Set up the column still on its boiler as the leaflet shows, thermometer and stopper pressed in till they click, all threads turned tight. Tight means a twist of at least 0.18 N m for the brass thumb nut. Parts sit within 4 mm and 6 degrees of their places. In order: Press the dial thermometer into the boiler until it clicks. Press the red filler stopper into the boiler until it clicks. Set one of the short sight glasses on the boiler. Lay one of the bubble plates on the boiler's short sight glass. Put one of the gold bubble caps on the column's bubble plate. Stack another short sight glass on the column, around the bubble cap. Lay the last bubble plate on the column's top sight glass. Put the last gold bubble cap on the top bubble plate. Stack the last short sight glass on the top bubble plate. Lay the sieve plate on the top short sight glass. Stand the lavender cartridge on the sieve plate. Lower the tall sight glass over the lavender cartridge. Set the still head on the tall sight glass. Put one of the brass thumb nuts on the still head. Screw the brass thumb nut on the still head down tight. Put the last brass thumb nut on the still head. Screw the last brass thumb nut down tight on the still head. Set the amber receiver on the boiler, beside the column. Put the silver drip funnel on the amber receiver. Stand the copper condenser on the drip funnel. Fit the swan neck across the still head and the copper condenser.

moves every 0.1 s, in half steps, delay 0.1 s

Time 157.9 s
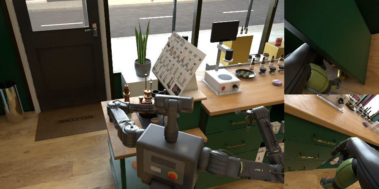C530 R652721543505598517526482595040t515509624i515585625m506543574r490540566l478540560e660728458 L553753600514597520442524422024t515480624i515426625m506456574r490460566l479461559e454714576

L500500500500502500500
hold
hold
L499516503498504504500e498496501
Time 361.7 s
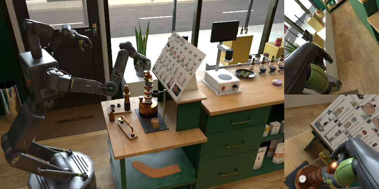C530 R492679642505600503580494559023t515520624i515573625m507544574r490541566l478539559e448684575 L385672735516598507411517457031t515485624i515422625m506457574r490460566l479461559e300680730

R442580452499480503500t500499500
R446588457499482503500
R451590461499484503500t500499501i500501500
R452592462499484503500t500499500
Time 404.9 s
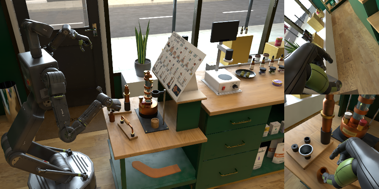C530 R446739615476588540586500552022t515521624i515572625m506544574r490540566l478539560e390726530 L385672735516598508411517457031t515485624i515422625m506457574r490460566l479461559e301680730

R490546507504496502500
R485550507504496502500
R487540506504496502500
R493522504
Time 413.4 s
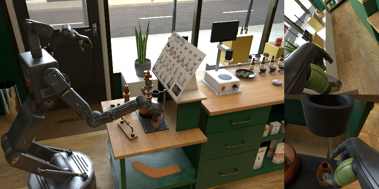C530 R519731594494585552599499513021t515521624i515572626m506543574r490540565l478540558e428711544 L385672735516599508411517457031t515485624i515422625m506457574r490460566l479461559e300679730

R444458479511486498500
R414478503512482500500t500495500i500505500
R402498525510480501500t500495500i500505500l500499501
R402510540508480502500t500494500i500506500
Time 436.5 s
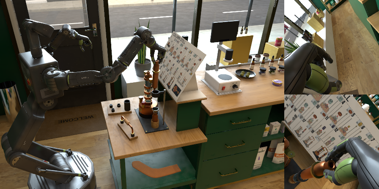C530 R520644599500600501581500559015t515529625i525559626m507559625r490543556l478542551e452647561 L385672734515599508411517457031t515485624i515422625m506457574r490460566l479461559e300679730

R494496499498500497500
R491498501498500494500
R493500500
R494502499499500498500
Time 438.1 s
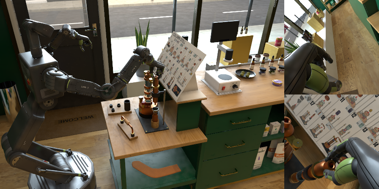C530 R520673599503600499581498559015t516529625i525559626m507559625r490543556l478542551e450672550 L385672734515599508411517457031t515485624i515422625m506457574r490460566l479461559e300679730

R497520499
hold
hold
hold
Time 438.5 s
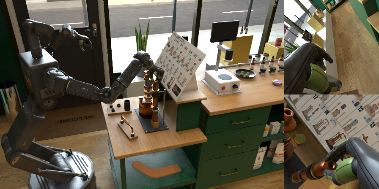C530 R520678599503600499581498559015t516529625i525559626m507559625r490543556l478542551e450673549 L385672734515599508411517457031t515485624i515422625m506457574r490460566l479461559e300679730

hold
R497494499
hold
R496494501
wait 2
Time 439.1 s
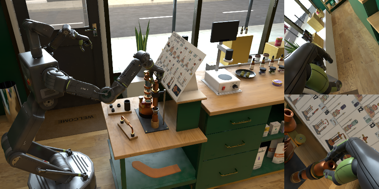C530 R520677599503600499581498559015t516529625i525559626m507559625r490543556l478542551e450673549 L385672734515599508411517457031t515485624i515422625m506457574r490460566l479461559e300679730

hold
R497498499t504523492i496485494
R497502499
R497504499
R497504499
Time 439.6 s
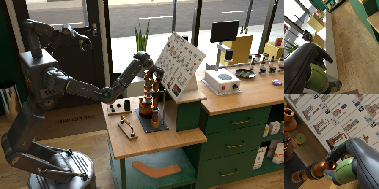C530 R520679599503600499581498559015t516529625i524559626m507559625r490543556l478542551e449674549 L385672734515599508411517457031t515485624i515422625m506457574r490460566l479461559e300679730

R497504499
R497504499
R497504499
R497508499
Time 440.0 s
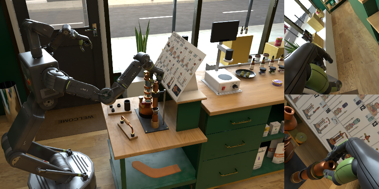C530 R520680599504600499581498558015t516529625i524559626m507559625r490543556l478542551e449675548 L385672734516598508411517457031t515485624i515422625m506457574r490460566l479461559e300679730

R497512502t503523492i497486494m499492497
R498496501
hold
hold
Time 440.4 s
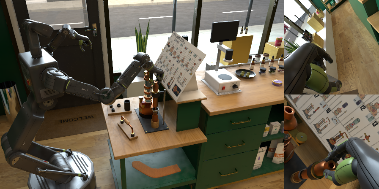C530 R520680599503600499581498559015t516529624i523559626m506559625r490543556l478542551e449675549 L385672734515599508411517457031t515485624i515422625m506457574r490460566l479461559e300679730

R496496498
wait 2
R497496499
R496498501t502517495i499489496m500494498
Rt501506499i500496499m500498499
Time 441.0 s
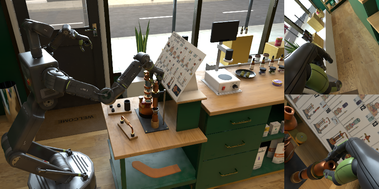C530 R520680599503600499581498559015t516529624i523559626m506559625r490543556l478542551e449675549 L385672734516598508411517457031t515485624i515422625m506457574r490460566l479461559e300679730

R497498499t500499500i500501500m500501500
Rt500497500i499503500m500503500
Rt500495500i499505500m500505500
Rt500490500i500513499m500513500r500500503l500498504
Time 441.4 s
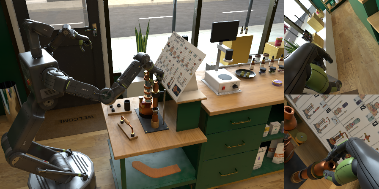C530 R520680599503600499581498559020t515526625i523562626m506561625r490543556l478542551e449675549 L385672734516598508411517457031t515485624i515422625m506457574r490460566l479461559e300679730

Rt500494500i500511500m500511500r500499504l500499503
Rt500499500i500507500m500507500r500498507l501498506
Ri500501500m500501500r500499504l500500503
Rr499501504l500500503
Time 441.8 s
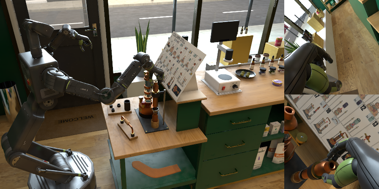C530 R520680599503600499581498559037t515520625i523573626m506573625r490541561l478540556e449675549 L385672735515599508411517457031t515485624i515422625m506457574r490460566l479461559e300679730

R497496502r500500502l500500502
R484490515r500500502
R469484530499502498500
R448486541497506499500r500499501l501500501
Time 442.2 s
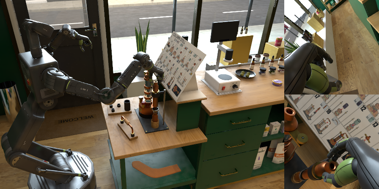C530 R518679601503600499581498558035t516522625i523572626m506572625r490541564l478540558e449675550 L385672734515599508411517457031t515485624i515422625m506457574r490460566l479461559e300679730

R428496547496508501500r500499501
R416522533495510503500r500499501l500499501
R412546512495510503500m500501500l500499501
R416564495496510505500r500500501
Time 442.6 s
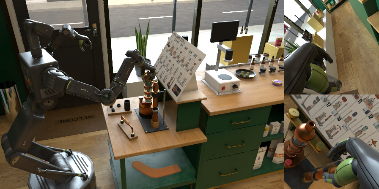C530 R503681609503600495585500553035t516522625i523572626m506572625r490540565l478539559e447681548 L385672735516599507411517457031t515485624i515422625m506457574r490460566l479461559e300679730

R419574486496510505500t499499500i500501500
R425580480496510505500
R430582476499510506500
R435584473501508504500
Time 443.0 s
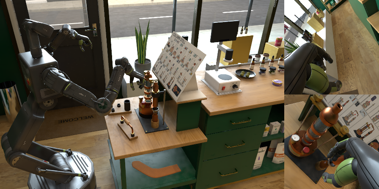C530 R486697607500600493588503547037t515521625i523573626m506573625r490540566l478539560e440691537 L385672734516598507411517457031t515485624i515422625m506457574r490460566l479461559e300679730

R442586469499506503500
R450590463501504502500
R459590460504502502500
R470592457506500501500
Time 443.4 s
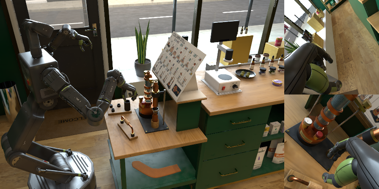C530 R474717600498600494590504543037t515521625i523573626m506573625r490540566l478539560e428696523 L385672735516598507411517457031t515485624i515422625m506457574r490460566l479461559e300679730

R483586459506498498500
R492572465
R497556473504500499500
R497532485
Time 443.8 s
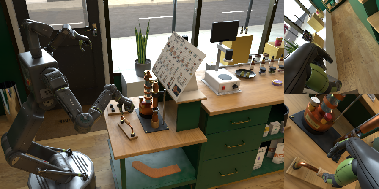C530 R471734592499600497590502544037t515521625i523573626m506573625r490540566l478539560e418695512 L385672734516598508411517457031t515485624i515422625m506457574r490460566l479461559e301680730

R498508494
hold
hold
hold
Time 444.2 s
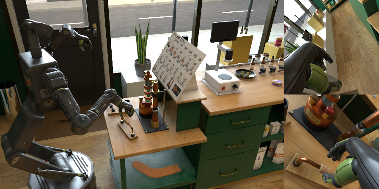C530 R471737591499600498590502544037t515521625i523573626m506573625r490540566l478539560e418695511 L385672735516598508411517457031t515485624i515422625m506457574r490460566l479461559e301680730

hold
R500500500
hold
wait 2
R501516487502494499500
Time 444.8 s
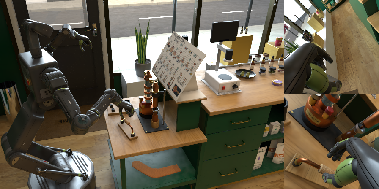C530 R471737591499600498590502544037t515521625i523573626m506573625r490540566l478539560e418695511 L385672734516598508411517457031t515485624i515422625m506457574r490460566l479461559e301680730

R505534478503490498500
R505538475503492498500e484484479
R502532482
R501518490
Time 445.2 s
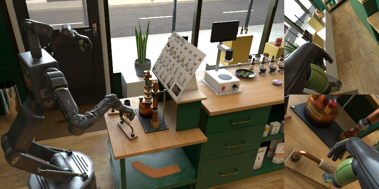C530 R472744587500600500588500548037t515521625i523573626m506573625r490540566l478539560e415693507 L385672734516598508411517457031t515485624i515422625m506457574r490460566l479461559e300679730

hold
hold
Rt500506500i500494500m500495500
hold
R499498498t500506500i500494500m500495500
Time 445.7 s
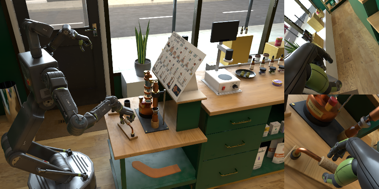C530 R472745587500600500588500548032t515523625i523570626m506571625r490540566l478539560e414693507 L385672734516599508411517457031t515485624i515422625m506457574r490460566l479461559e300679730

Rt500506500i500494500m500495500
Rt500505500i500494500m500495500
Rt500505500i500494500m500495500
Rt500500499i500499500m500495500
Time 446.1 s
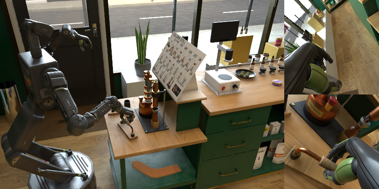C530 R472745587500600500588500548021t515528625i524564626m506565626r490540566l478539560e414693507 L385672734516598508411517457031t515485624i515422625m506457574r490460566l479461559e300679730

Rt500506498i500496499m500498499
Rt501513496i499493498m500496498r500500498l500501498
Rt502520494i499491497m500494497r500500497l501500497
Rt502520494i498490497m500493497l501501497
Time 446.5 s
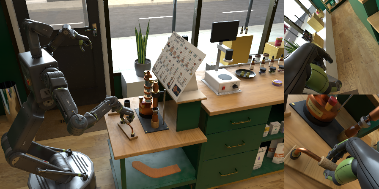C530 R472745586500600500588500548019t515530624i524563626m506563625r490540564l479539558e414693507 L385672734516599508411517457031t515485624i515422625m506457574r490460566l479461559e300679730

Rr500500497l501501497
Rm500492497r500500497
Rt502518495l500500498
Rr500500497l500500498
R498494501
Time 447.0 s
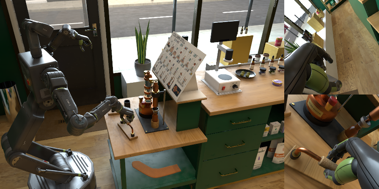C530 R472745586500600500588500548018t515530624i523563626m507563625r490540561l479540555e414693507 L385672734516598508411517457031t515485624i515422625m506457574r490460566l479461559e300679730

R500474500r500501497l500501498
R504450502
R515432512499502498500
R527426523499506498500r499501498l500501498
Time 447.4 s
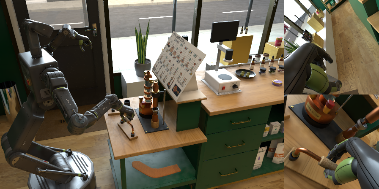C530 R473739587500600500588500548018t515530624i523563626m507563625r490541558l479541553e417690508 L385672734516598508411517457031t515485624i515422625m506457574r490460566l479461559e300679730

R540416529497508499500
R546410530497508499500
R547404529499506498500r500502499
R546404523501506497500
